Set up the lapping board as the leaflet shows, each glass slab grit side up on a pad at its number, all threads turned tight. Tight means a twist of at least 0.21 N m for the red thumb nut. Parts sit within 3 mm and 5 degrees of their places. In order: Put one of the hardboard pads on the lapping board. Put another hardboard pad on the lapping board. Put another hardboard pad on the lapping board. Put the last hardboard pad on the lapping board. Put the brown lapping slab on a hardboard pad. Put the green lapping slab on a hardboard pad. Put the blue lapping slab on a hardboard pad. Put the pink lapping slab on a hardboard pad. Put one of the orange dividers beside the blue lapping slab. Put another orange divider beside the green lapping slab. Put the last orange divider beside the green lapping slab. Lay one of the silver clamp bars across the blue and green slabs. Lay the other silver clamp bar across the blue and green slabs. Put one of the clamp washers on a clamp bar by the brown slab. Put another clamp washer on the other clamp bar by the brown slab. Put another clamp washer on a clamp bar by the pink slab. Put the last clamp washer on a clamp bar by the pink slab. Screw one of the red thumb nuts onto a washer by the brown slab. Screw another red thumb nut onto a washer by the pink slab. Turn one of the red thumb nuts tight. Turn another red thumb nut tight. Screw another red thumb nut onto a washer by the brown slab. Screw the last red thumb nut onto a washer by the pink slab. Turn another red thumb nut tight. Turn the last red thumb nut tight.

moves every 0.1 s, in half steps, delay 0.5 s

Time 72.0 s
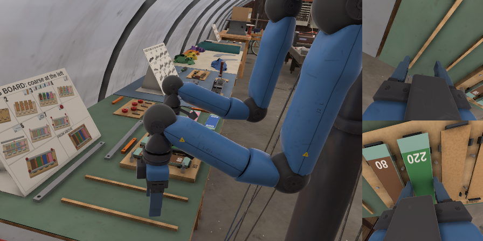C522 R503624486501600500525500597053e580583495 L495619395499600500482500598066e572583388

hold
hold
hold
hold
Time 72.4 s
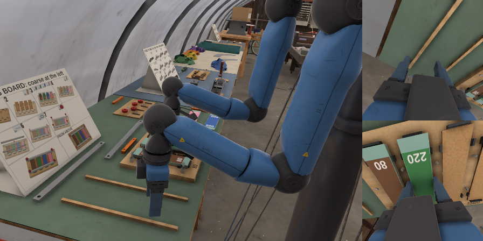C522 R503625485500600500525500597053e580583495 L495619395499600500482500598066e572583388

hold
hold
R502498501
R502500501
R502504501
R503504499
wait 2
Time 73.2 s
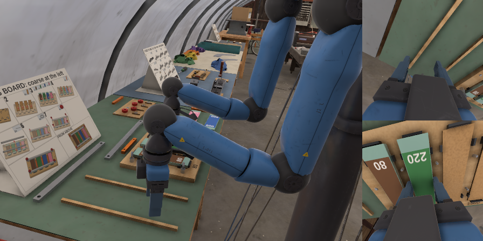C522 R503625485501600500525500597053e580583495 L495619395499600500482500598066e572583388

R500502500499500502513
hold
hold
hold
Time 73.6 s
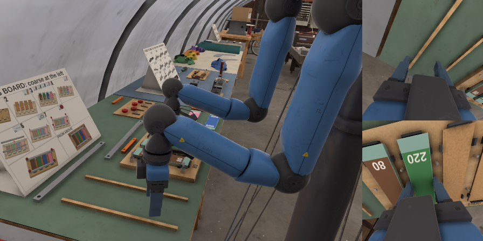C522 R503626485501600500525500597053e580583495 L495619395499600500482500598066e572583388

hold
hold
hold
hold
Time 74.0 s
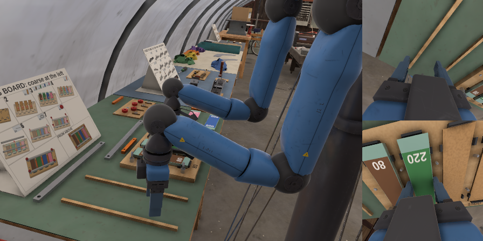C522 R503626485501600500525500597059e580583495 L495619395499600500482500598066e572583388

R500488500500500504500
R499472502500502509500
R505452512500508509500
R517440528499516506504
R539456558498534503500
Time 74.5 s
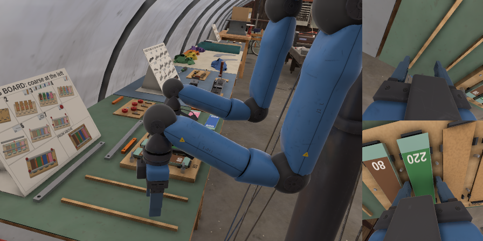C522 R503626485500600499525500597066e581583495 L495619395499600500482500598066e572583388

R555480586499554502500
R565494598500562500500
R569500602499562497500
R569502602499562497500
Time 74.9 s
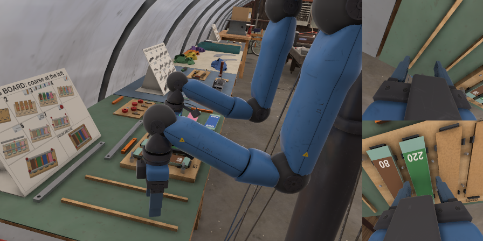C522 R504617488494600499531503595066e583584495 L495619395499600500482500598066e572583388

R567502601501564498500
R565502600501564498500
R567500601501564498500
R569500602501564498500
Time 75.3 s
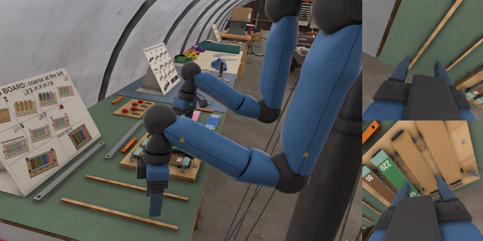C522 R517614509493600500567504574070e595583494 L496619395499600500482500598066e572583388

R567502601501562498500
R567502601501562498500
R565504598501560498500
R554518580501550498500
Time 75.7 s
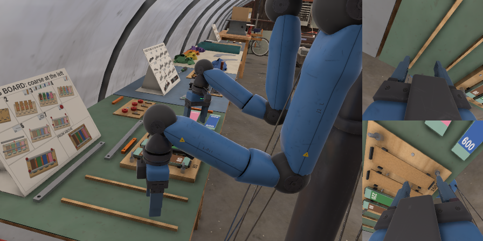C522 R532614530494600502594505534070e598583488 L495619395499600500482500598066e572583388

R539532558499536497500
R523536529496520495500
R509528509494508494500
R502516501496502495500
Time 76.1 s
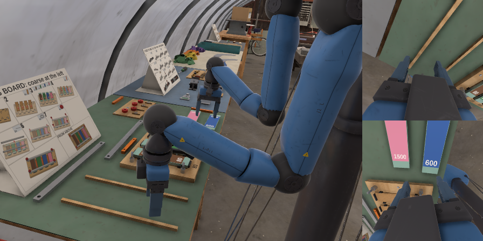C522 R546614552496600503599505488070e591583488 L495619395499600500482500598066e572583388

hold
hold
hold
hold
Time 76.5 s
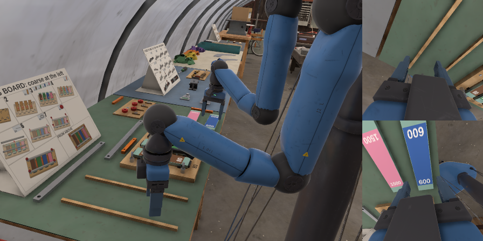C522 R552621560499600501596501471070e589583491 L495619395499600500482500598066e572583388

R504502509
R510506524
R515512543
R518520554
R513532542
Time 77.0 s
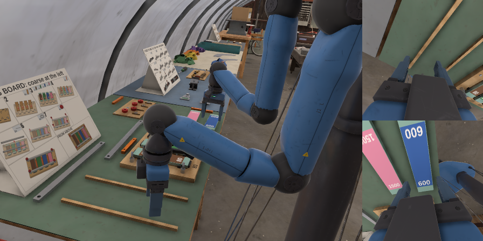C522 R552622560500600500596500471070e589583492 L495619395499600500482500598066e572583388

R507538520
R502530505
R500518500
R501508498
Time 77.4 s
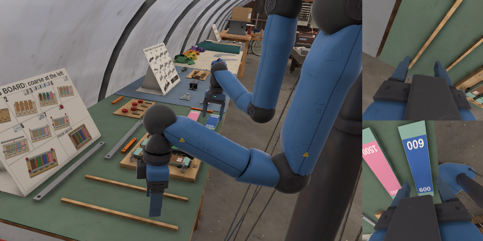C522 R555625568500600500596500471070e586584497 L495619395499600500482500598066e572583388

hold
hold
R499500502500500500460
R500500500500500500460
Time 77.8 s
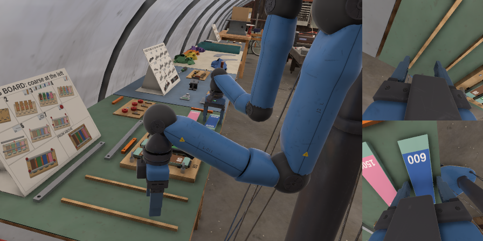C522 R555631571500600500596500471070e586584497 L495619395499600500482500598066e572583388

R500500500500500500460
hold
R500498500500500500460
R500498500500500500460
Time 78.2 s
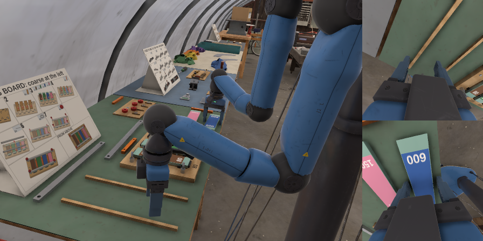C522 R556632571500600500596500471070e586584497 L495619395499600500482500598066e572583388

R500498500500500500490
R500498500500500500490
R500498500500500500490
hold
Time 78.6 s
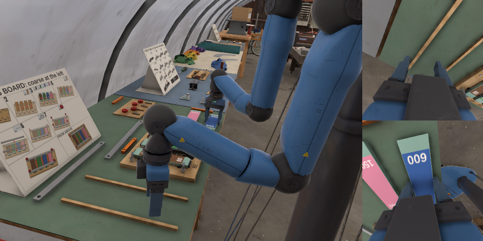C522 R556632571500600500596500471054e586584497 L495619395499600500482500598066e572583388

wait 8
R500484500503500502500
R498466499507498504500
R494442494510494503500
R486424483508488502500
R467426456506470501500
R448440430504450500500
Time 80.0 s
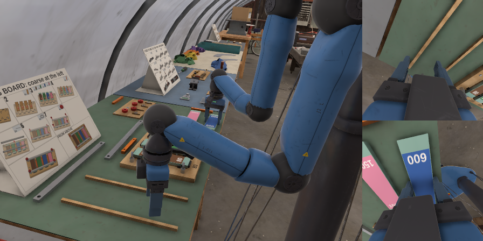C522 R555631571499600501596501471053e586584497 L495619395499600500482500598066e572583388

R437466415502440501500
R433488410500436500500
R432498408500436500500
R432500408500436500500
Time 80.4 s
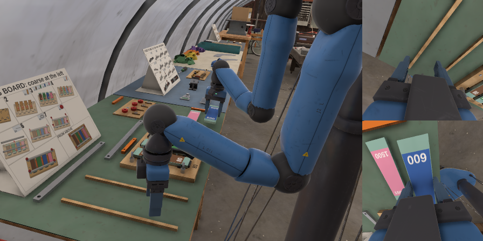C522 R552616566497600507598504483053e587584494 L495619395499600500482500598066e572583388

R434500409500436500500
R434498409500436500500
R432498408500436500500
R431500409500436500500
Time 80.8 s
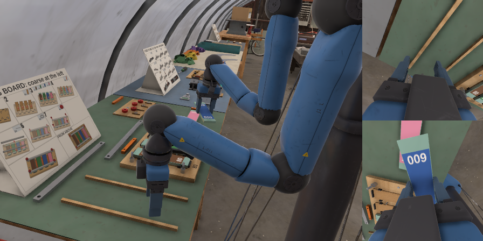C522 R537612547494600507595504529053e592583489 L495619395499600500482500598066e572583388

R431500409500436500500
R435502411500438500500
R449518428499450497500
R465534448499464497500
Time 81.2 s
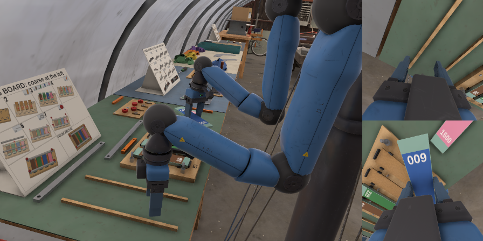C522 R523612527492600505571502571053e594583492 L495619395499600500482500598066e572583388

R482534471498480495500
R494526490498492492500
R499520497498498492500
R503518499498500495500
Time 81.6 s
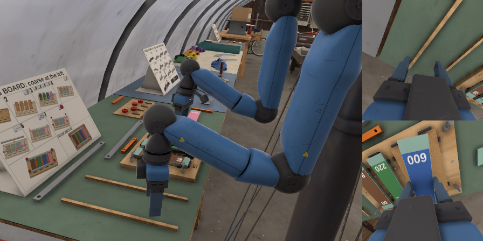C522 R510614509492600502534501594053e588584495 L495619395499600500482500598066e572583388

R503514499500500496500
R500512500
R500506500
hold
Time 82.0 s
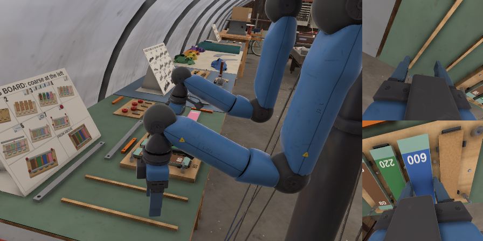C522 R507621505497600500525500597053e585584496 L495619395499600500482500598066e572583388

hold
hold
hold
R500500500
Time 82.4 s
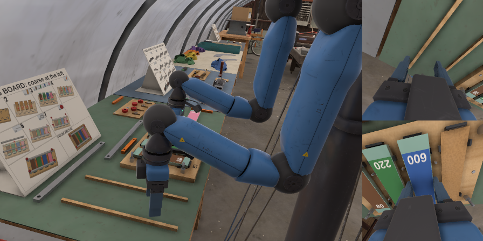C522 R507624505499600500525500597053e585584496 L495619395499600500482500598066e572583388

R500504500
R501506498
R501508498
R500508500
R500506500498500499500
R500502500
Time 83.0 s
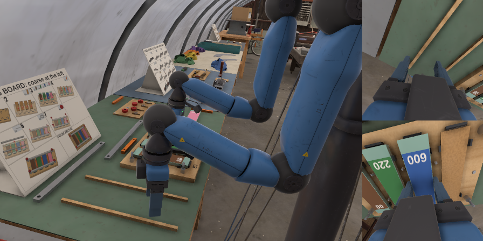C522 R507624505499600500525500597053e585584496 L495619395499600500482500598066e572583388

R500500500
hold
hold
R500500500500500500513
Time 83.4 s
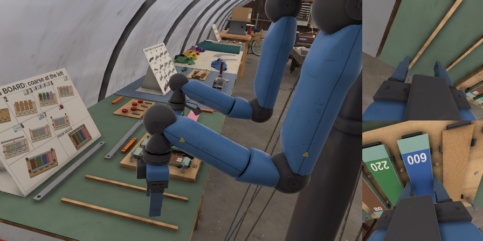C522 R507626505500600500525500597053e585584495 L495619395499600500482500598066e572583388

hold
hold
hold
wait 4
R502488501
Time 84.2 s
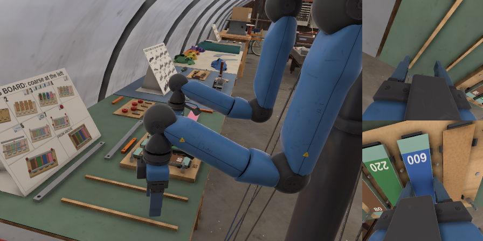C522 R507626505500600500525500597060e585584496 L495619395499600500482500598066e572583388

R503474504500502500504
R508466523500516500500
R514468544500532500500
R522480567500548500500
R529492585501558498500
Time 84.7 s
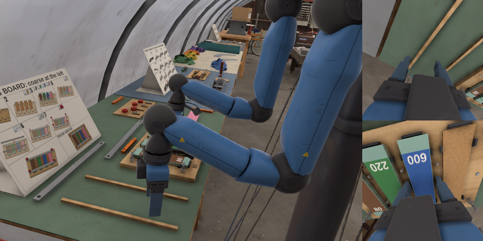C522 R508625505500600500525500597066e585584496 L495619395499600500482500598066e572583388

R530500590501562498500
R530500590500562500500
R530500590503564499500
R529500592503564499500
